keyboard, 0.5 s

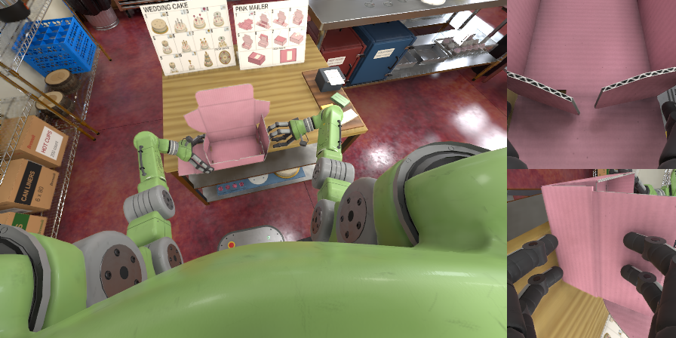R 84 658 453, -90 42 -13, -42 -91 -6, 61, tips 18 -39 146, 18 38 146, -18 39 146, -18 -39 147. L -208 721 406, 77 62 15, 20 0 -98, 126, tips 18 87 139, 18 -94 134, -18 -89 137, -18 83 141. Base. Camera 1516, 0 91 42, 100 0 0

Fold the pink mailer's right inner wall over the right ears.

R> a52 f5 s1 i2 q2 l9 z2 index 0 0 1 L> s1
